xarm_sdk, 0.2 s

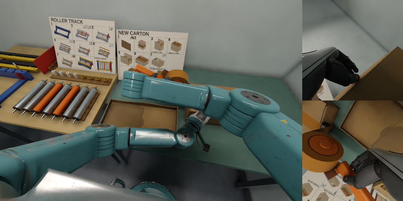R 552 88 211, 99 -6 -12, -11 4 -99, 16, tips 20 32 124, 21 66 127, 5 59 123. L 514 -187 123, 72 -43 -54, -47 28 -84, 4, tips 15 -38 124, 21 -57 125, 4 -58 125. Base. Head 12 52. Camera 149 16 574, 60 13 -79, 21 -98 0
right.set_servo_cartesian([552.1, 88.2, 211.4, -96.7, 1.7, -93.5])
right.set_gripper_position(139)
right.move_thumb(19.8, 32.2, 124.1)
right.move_index(20.9, 66.2, 126.5)
right.move_middle(4.7, 59.5, 122.7)
left.set_servo_cartesian([514.2, -186.7, 122.9, -123.0, -0.1, -120.9])
left.set_gripper_position(33)
left.move_thumb(14.5, -38.5, 123.8)
left.move_index(21.1, -56.9, 125.2)
left.move_middle(4.0, -57.6, 125.3)
base.move(0.0, 0.0, 0.0)
head.move(12.0, 52.0)

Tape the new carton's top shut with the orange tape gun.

right.set_servo_cartesian([553.1, 88.6, 239.1, -97.7, 7.1, -93.6])
right.set_gripper_position(6)
right.move_thumb(7.3, 55.2, 114.1)
right.move_index(20.3, 43.4, 118.4)
right.move_middle(4.7, 51.7, 120.5)
left.set_servo_cartesian([514.2, -185.9, 111.2, -123.9, 0.0, -120.8])
left.set_gripper_position(287)
left.move_thumb(14.9, -10.0, 127.1)
left.move_index(21.0, -57.1, 125.3)
left.move_middle(4.1, -57.8, 125.4)
head.move(11.9, 52.0)
